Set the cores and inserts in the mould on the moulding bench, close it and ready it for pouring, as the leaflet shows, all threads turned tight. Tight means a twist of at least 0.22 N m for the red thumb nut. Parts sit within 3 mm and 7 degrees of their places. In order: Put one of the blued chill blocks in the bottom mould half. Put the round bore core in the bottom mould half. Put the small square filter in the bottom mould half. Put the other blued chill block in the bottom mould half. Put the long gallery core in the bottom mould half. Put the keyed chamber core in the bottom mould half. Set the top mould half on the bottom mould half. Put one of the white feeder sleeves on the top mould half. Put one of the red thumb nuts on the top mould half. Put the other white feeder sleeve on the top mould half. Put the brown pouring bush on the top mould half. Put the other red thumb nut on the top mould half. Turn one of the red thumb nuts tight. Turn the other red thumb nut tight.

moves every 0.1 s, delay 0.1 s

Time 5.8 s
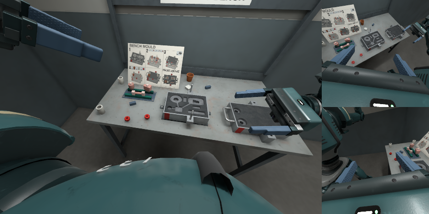C547 R556561303402519511509493599110e612589233 L465521311561560552564502423110e377539287

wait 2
Le502502505
Le504503509
L500501501500500500460
R505502501498504499500 L499508508498497501460e505505508
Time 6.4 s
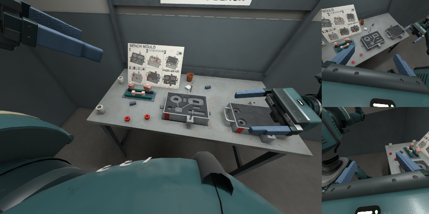C547 R556561303402520511509493599110e612589233 L465521311561560552564502423110e378540289

R511504501496509498500 L498516517495494502463e505508508
R517507502494515497500 L498525526493492503500e504512506
R523509504493519496500 L497533533491489504500
R528511504491523495500 L496538537490487505500
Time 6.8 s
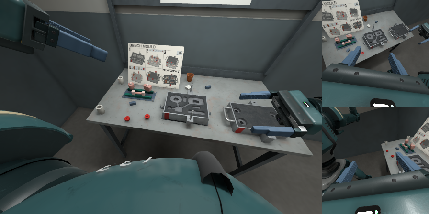C547 R562563304406524525526500597110e615587223 L465529320554566552571498430070e380544292

R532512503490525495500 L495539538490487505500
R533513503489526494500 L495539538491486504500
R534514503489526494500 L495541538491485505500
R534513503489526494500e506482470 L495542537492485505500
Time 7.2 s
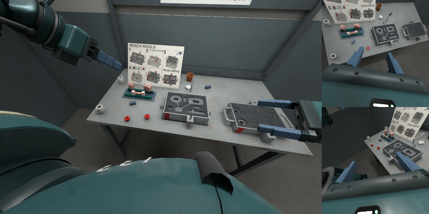C547 R576568305424538553561510579110e620579207 L462547336538577551584494446064e381547294

R535513502489527494500 L495543536492485504500
R535513501490527494500 L494544535493485504500
R535514501490526494500 L493545534495484505500
R535513500489526494500 L494546533496484505500
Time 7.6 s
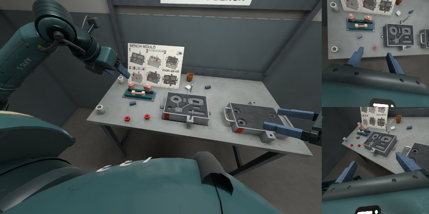C547 R591574306454554571587514546110e622571197 L460567351522585548594495466064e387555300

R536513499489527494500 L494546531497484504500
R535513498489527494500 L493547530499483503500
R536513498489527495500 L493548529501483502500
R535514498489526495500 L494547527502483502500
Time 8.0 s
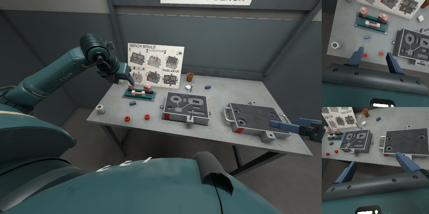C547 R605580306485567573599511511110e625565195 L457585363507588548599499487064e392562303

R534516496489526495500 L494548526504482502500
R530516496490524497500 L493549526506482501500
R525516496492521498500 L493549525506482500500
R518515497494516499500 L494545523505484500500
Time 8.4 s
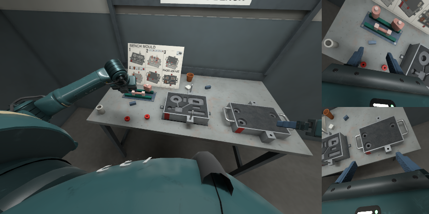C547 R619586305515578561596503472110e628558200 L455606374492585552599501513064e398572304

R512513498496511500500 L495540521504487500500
R507508499498506500500 L496531518503490500500
R502503499499502500500 L497523514502493500500
L498512509
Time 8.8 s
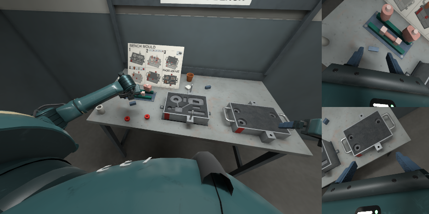C548 R626592304526582551589500455110e628563204 L452625383481582554594500533064e407581305

hold
L500500501
hold
L500501500
L499507501
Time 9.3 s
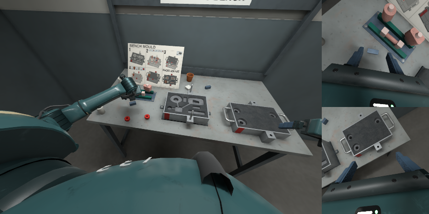C547 R625592304526582551589500455110e628563204 L452627385480582554594500535064e408581305

L498515502
L497522504499500499500
L497526506
L498524506
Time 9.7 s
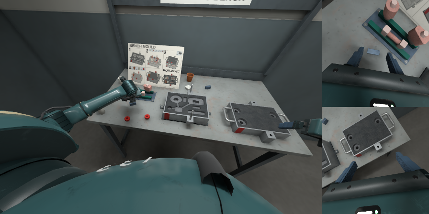C547 R625592304526582551589500455110e628563204 L451633386480582554594500535064e409583304

L498519506
L498514505
L499510503
L499505501
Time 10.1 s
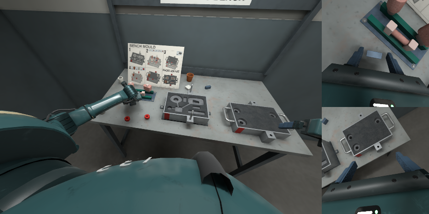C547 R625592304526582551589500455110e628563204 L450642388481582553594500534064e412585304

hold
L500500500
hold
L500500500500500500460
L500500500500500500460
L500500500500500500460
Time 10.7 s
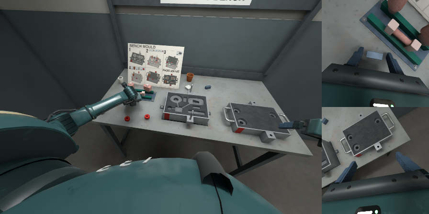C547 R625592304526582551589500455110e628563204 L450643389481582553594500534063e412586304

L500500500500500500460
L500500500500500500460
L500500500500500500490
L500499500500500500490
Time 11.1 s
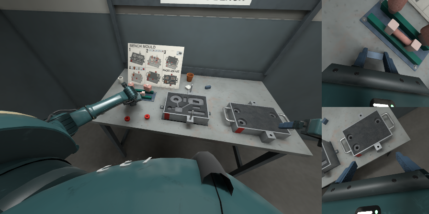C547 R625592304526582551589500455110e628563204 L450643389481582554594500534043e412586304

L500494500500500500490
L501486500
L505475499500501500500
L511468498500502500500
